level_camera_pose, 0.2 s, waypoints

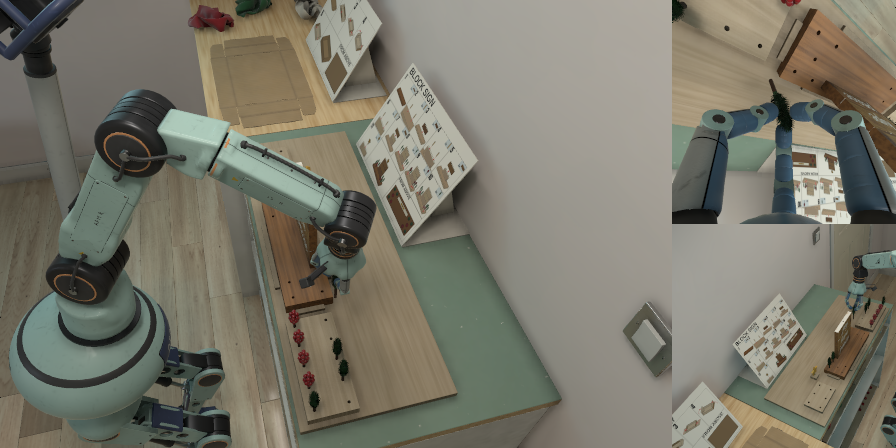R 20 867 639, -7 96 27, -24 -28 93, 15, tips 0 -15 145, 13 8 145, -14 8 145. Base. Camera 1033, 2 74 67, 100 -2 0
R505717410493596527476472593015t500500500i500500500m500500500 B500500500

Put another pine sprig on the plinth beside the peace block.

R499717422493596527475472593013t500523486i471483477m529483478
